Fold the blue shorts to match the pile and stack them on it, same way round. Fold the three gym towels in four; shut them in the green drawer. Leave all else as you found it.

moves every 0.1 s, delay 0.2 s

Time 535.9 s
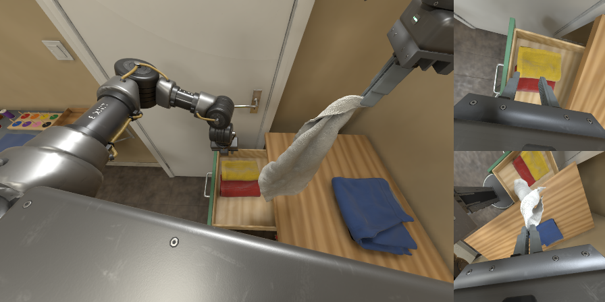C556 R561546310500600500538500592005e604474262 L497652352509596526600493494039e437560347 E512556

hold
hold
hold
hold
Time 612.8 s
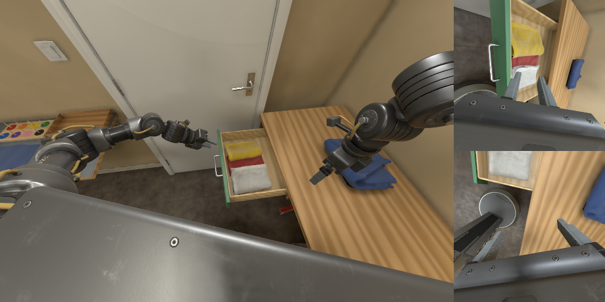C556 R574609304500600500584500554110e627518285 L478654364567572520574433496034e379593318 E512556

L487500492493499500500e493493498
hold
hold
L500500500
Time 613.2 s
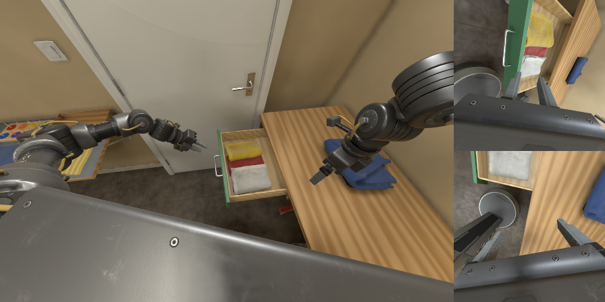C556 R574609304500600500584500554110e627518285 L467654359567574509573433509034e373587317 E512556

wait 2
R500501500 L500501500
R500506500e500504499 L500506500e501505501
R500513500e500511499 L500513500e501512501
R500519500e500518499 L500519500e500520500
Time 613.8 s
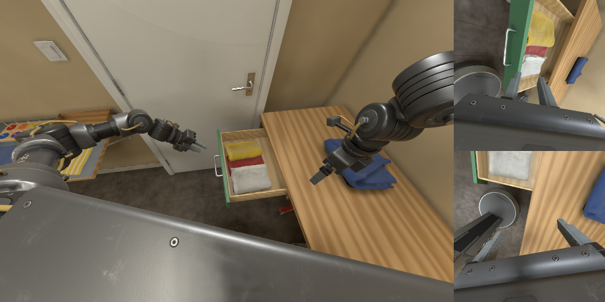C556 R574609304500600500584500554110e627518285 L467655359567574509574433509034e373587317 E512556

R500524500e501524500 L500524500e501524500
R500529500e501528502 L500529500e502527500
R500528500e501527502 L500528500e502526500
R500524500e500523500 L501524500e501523500
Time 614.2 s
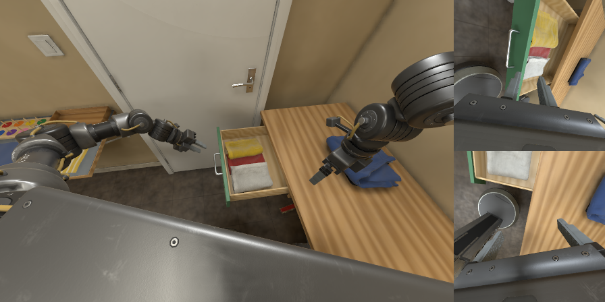C556 R574609304500600500584500554110e627520285 L467655359566574509574433509034e373588316 E512556

R500522499e500522499 L500521499e500522500
R500522499e501522499 L500521499e500523500
R500523499e501523500 L500523500e501523500
R500522500e501522500 L500522500e501522501
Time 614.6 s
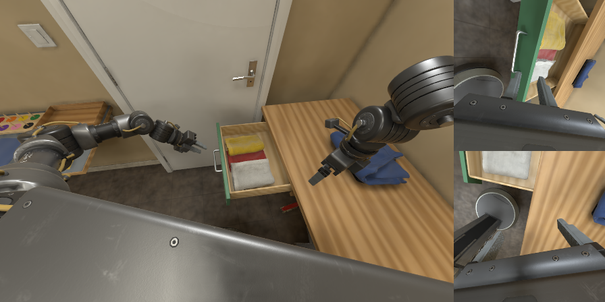C556 R574610304500600500584500554110e627519285 L467656359567574509574433509034e373587316 E512556

R500521500e500521499 L500521500e500521501
R500522500e500522499 L500522500e500523500
R500521500e501522499 L500522500e500523500
R500517500e501519498 L500517499e500521500
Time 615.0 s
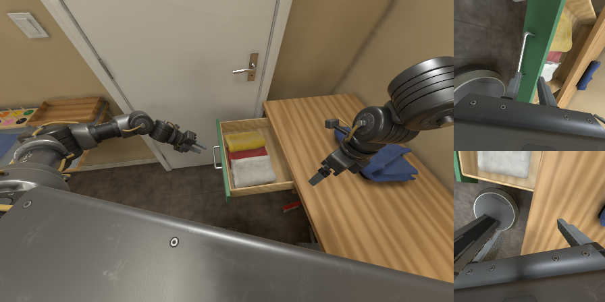C556 R574610304500600500584500554110e627519285 L467656359566574509574433509034e373587316 E512556

R500510500e500511497 L500510500e499513501
Le500506501
hold
hold
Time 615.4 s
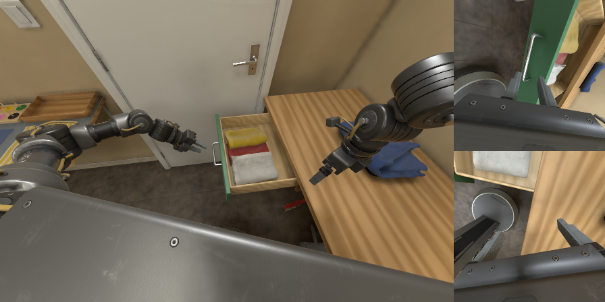C556 R574609304500600500584500554110e627518285 L467655358566574509574433509034e373587316 E512556

hold
hold
L504506500500500500497
L508512500500500499496
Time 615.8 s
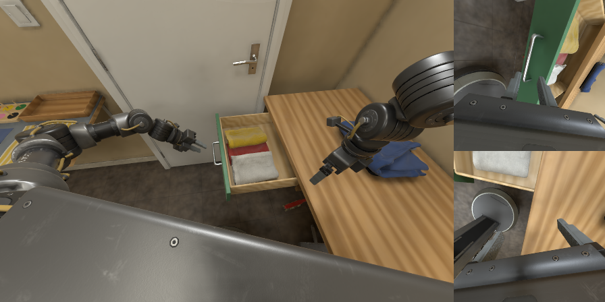C556 R574609304500600500584500554110e627517285 L467655359566574509574433509034e373587317 E512556

L511517501500500498500
L511519502500500497500
L513520502500500497500
L513520501500500498500
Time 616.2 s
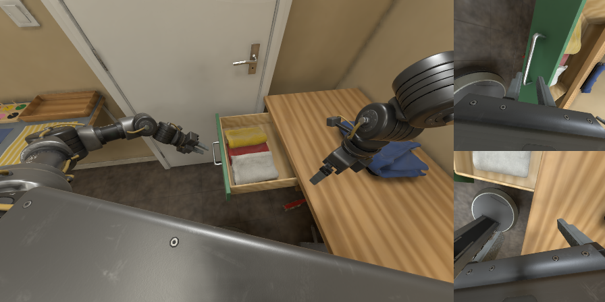C556 R574609304500600500584500554110e627517285 L471661359568572509572431509030e376591317 E512556

L513517502
L512515501500500499497
L511513501
L510510501
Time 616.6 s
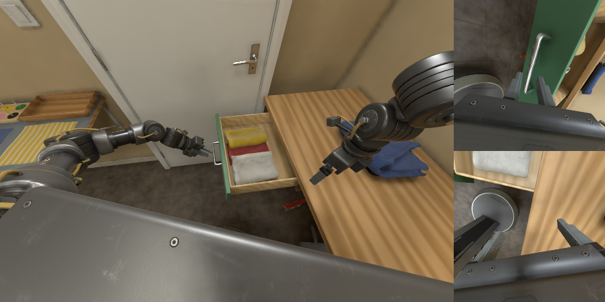C556 R574609304500600500584500554110e627517285 L476667360570571508570430509030e381595318 E512556

L508508501
L507507501
hold
hold
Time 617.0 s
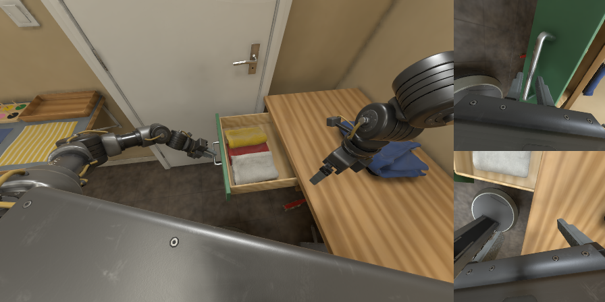C556 R574609304500600500584500554110e627517285 L480672360570571508570429509027e385599319 E512556

L500500500
hold
hold
L500500500500500500473
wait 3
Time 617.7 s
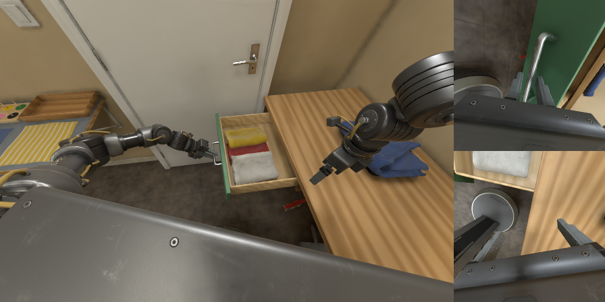C556 R574609304500600500584500554110e627518285 L480672360570571508570429509026e386600319 E512556

hold
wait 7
L502501500
L507501500
L514501501
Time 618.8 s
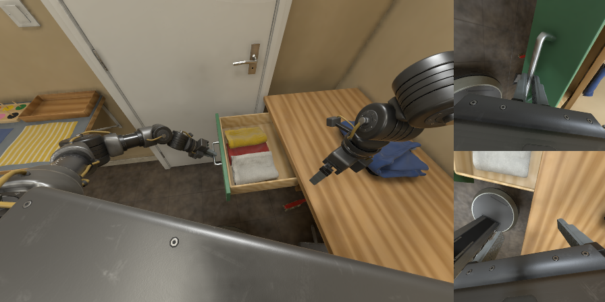C556 R574609304500600500584500554110e627518285 L481672360571570508570429510012e386600319 E512556

L520501502
L524501503
L527501503
L529502504
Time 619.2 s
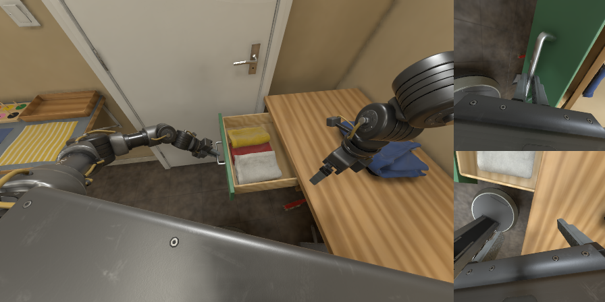C556 R574609304500600500584500554110e627518285 L487672361570571508570429510012e391601321 E512556

L530502504
L531502504
L531502504
L531502504
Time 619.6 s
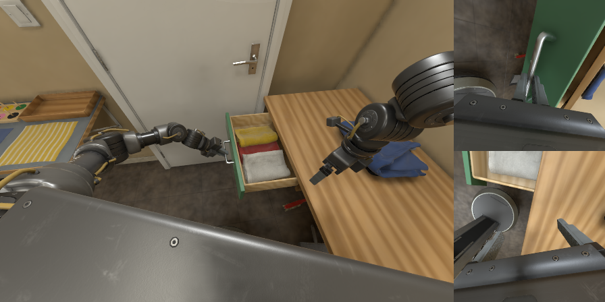C556 R574609304500600500584500554110e627518285 L497672363570571508570429510012e398603324 E512556

L531502504
L530502504
L530502504
L531502504
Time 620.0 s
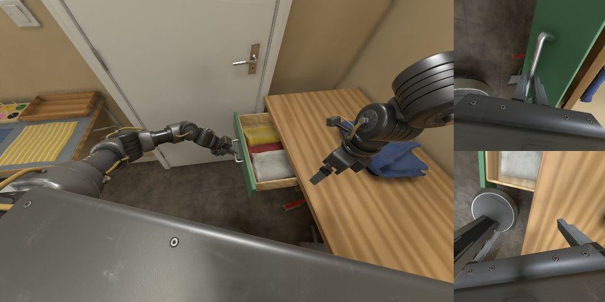C556 R574609304500600500584500554110e627518285 L511672365570571508570429510012e412605328 E512556

L531502504
L531502504
L530502504
L530503504
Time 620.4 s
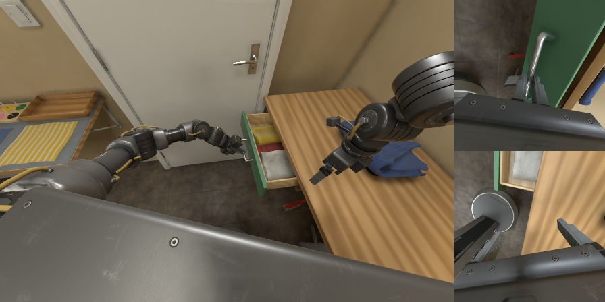C556 R574609304500600500584500554110e627518285 L522672366571570508570429510012e421605330 E512556

L531503504
L531503504
L530503504
L529503504
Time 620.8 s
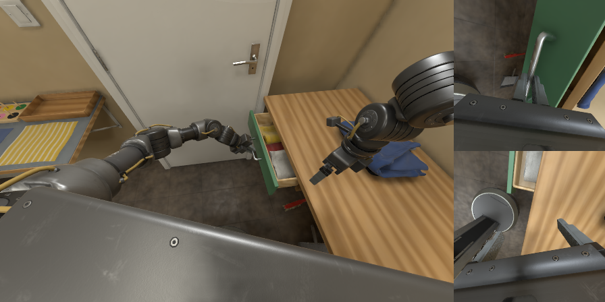C556 R574608304500600500584500554110e627518285 L534672368571570508570429510012e433605331 E512556

L529503504
L527503504
L524503503
L521503503
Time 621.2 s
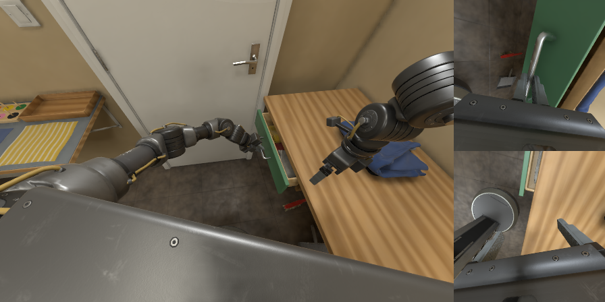C556 R574609304500600500584500554110e627518285 L546672369571570508570429510012e447603331 E512556

L517503502
L511503501
L505503500
L502503500
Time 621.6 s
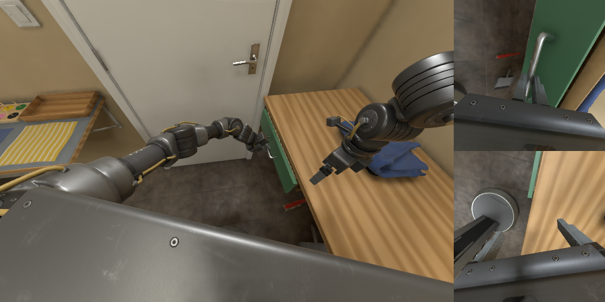C556 R574609304500600500584500554110e627518285 L554672370571570508570429510012e458601330 E512556

L501503500501500501500
hold
hold
L503503500
L505503500
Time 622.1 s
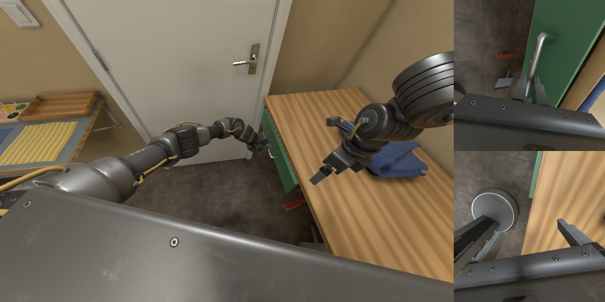C556 R574609304500600500584500554110e627518285 L555672370571570508570429510012e460600330 E512556

L507503501
L507503501
L507503501
L507503500
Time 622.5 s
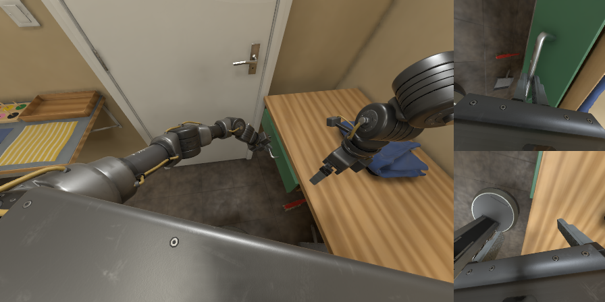C556 R574608304500600500584500554110e627518285 L556672371571570508570429510012e462600329 E512556

L507503500
L507503500
L506503500
L506503500
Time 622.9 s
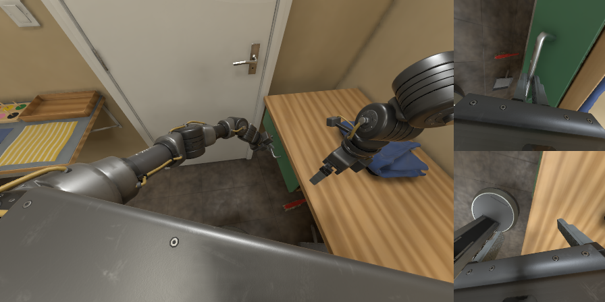C556 R574609304500600500584500554110e627518285 L559672371571570508570429510012e466598328 E512556

L505504500
L505504500
L504504500
L504504500
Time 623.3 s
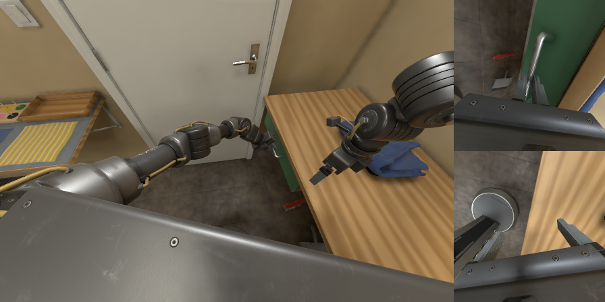C556 R574609304500600500584500554110e627517285 L562672371571570508569429510012e471597327 E512556

L506504500
L501501501500500500500
L500502500
hold
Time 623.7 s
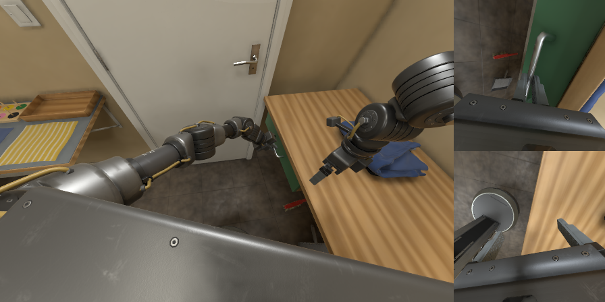C556 R574608304500600500584499554110e628518285 L563672372570571508570429510012e475596326 E512556

hold
hold
hold
L500501500
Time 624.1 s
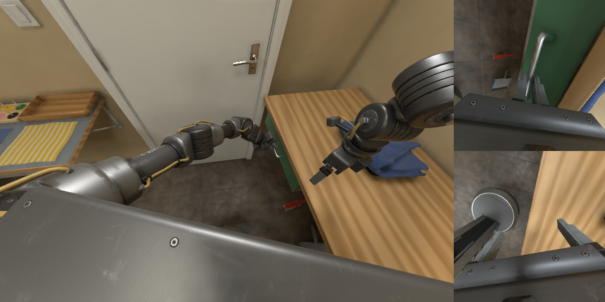C556 R574608304500600500584500554110e627518285 L563672371571570508570429510012e473596326 E512556

hold
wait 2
L500500500
hold
hold
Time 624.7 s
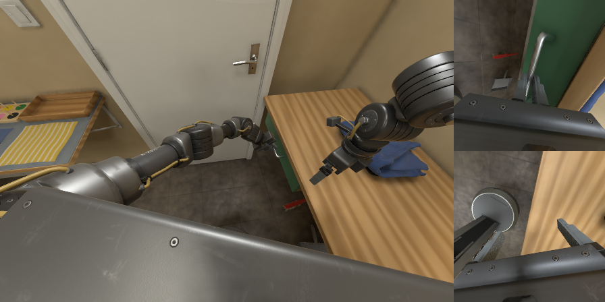C556 R574609304500600500584500554110e627518285 L562672371571570508570429510012e473596326 E512556

hold
hold
L500500500500500500515
hold
hold
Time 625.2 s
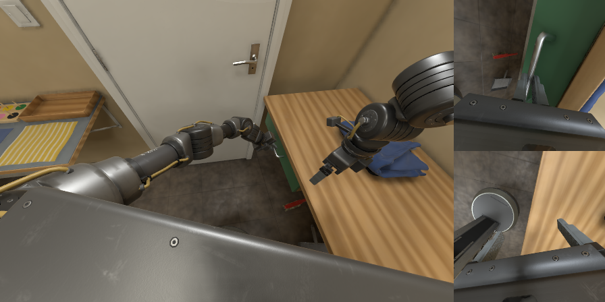C556 R574609304500600500584500554110e627517285 L562672371571570508570429510012e472596326 E512556

hold
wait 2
L497499499
L494496499501500501503
L490493499
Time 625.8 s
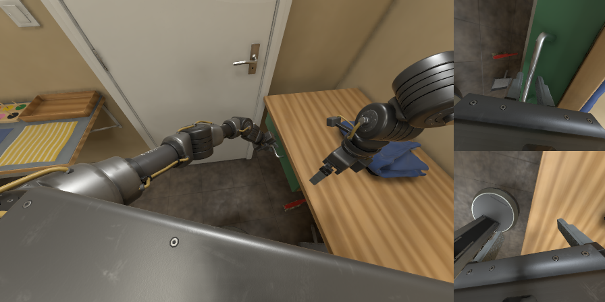C556 R574609304500600500584500554110e627517285 L562672371571570508570429510027e472596326 E512556

L488489498500500500505
L484486497
L481482495500500501510
L476479492500499503500
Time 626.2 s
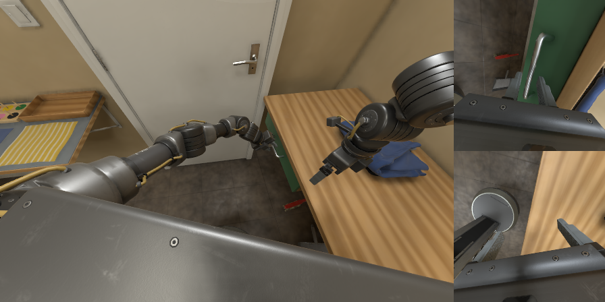C556 R574609304500600500584500554110e627518285 L558669371570571509570429509032e460598330 E512556

L472477488499498505513
L467475484498497508500
L464472482497497509514
L462471481497496510500
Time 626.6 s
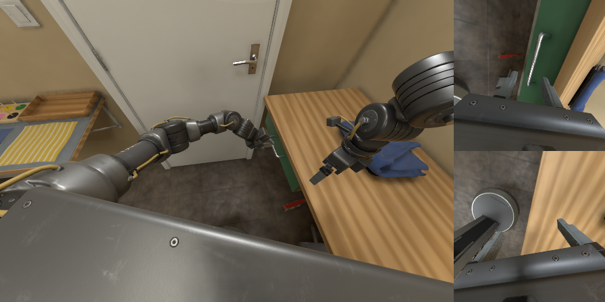C556 R574609304500600500584500554110e627518285 L550661368567573510573432511055e448599333 E512556

L460471480498496511514
L460471479498496511500
L460470479497496511513
L461471479497496511500e486462516
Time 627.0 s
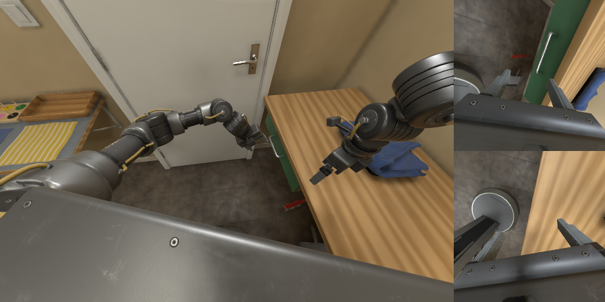C556 R574609304500600500584500554110e627518285 L534649360556582511580443517082e435594337 E512556

L462472480497496511510e487447519
L464475482497497511500e488444517
L468477484497497510505e493450512
L474481486498497508500e495459508
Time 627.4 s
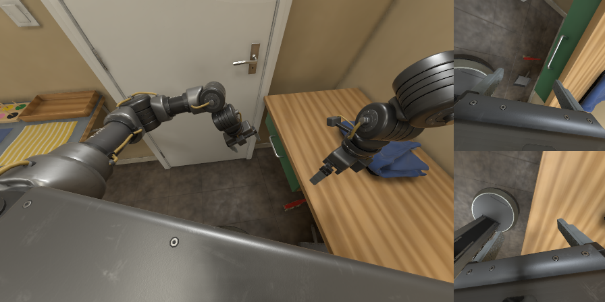C556 R574608304500600500584500554110e627517285 L518637352543590512586455523105e428579343 E512556

L481486490498498505500e494466505
L489492494
L496497498
hold
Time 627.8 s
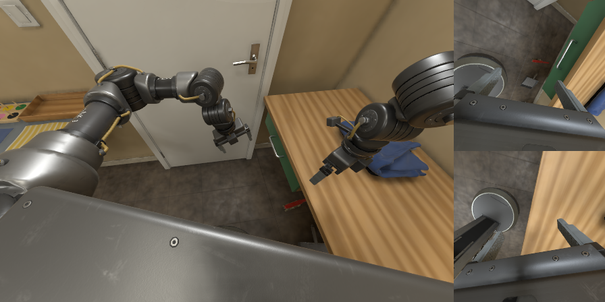C556 R574609304500600500584500554110e627518285 L507630346533594512590465527110e425562347 E512556

hold
hold
hold
hold
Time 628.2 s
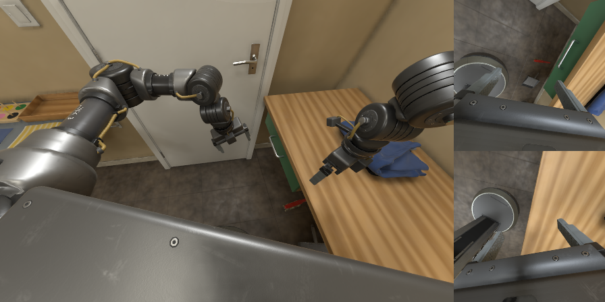C556 R574609304500600500584500554110e627517285 L506629346532594511590466528110e424561347 E512556

hold
hold
hold
hold
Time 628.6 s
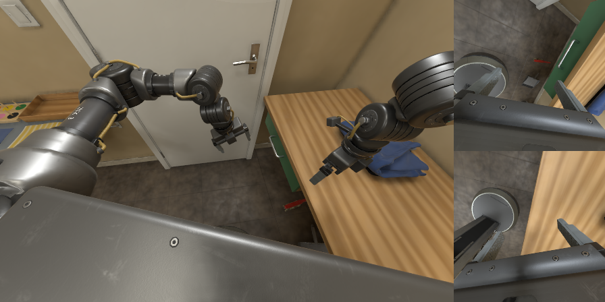C556 R574609304500600500584500554110e627518285 L506629346532594511590466528110e424561347 E512556

hold
hold
hold
hold
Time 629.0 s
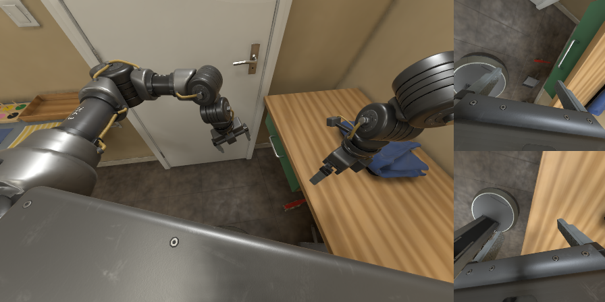C556 R574609304500600500584500554110e627518285 L506629346532594511590466528110e424561347 E512556

done
